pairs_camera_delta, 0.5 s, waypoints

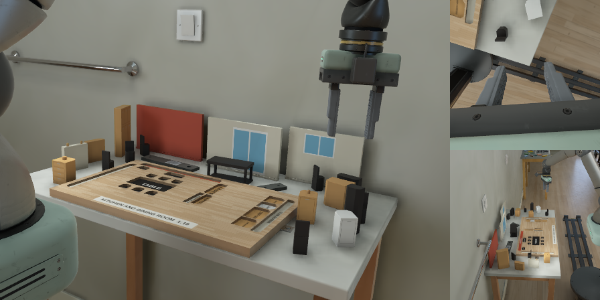R 199 -32 695, -5 97 25, 99 7 -7, 48. Base. Camera 360, 5 -97 -25

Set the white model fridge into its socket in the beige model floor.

position x=+22 y=+104 z=+82 rotation rx=+0.4 ry=-10.6 rz=-3.2
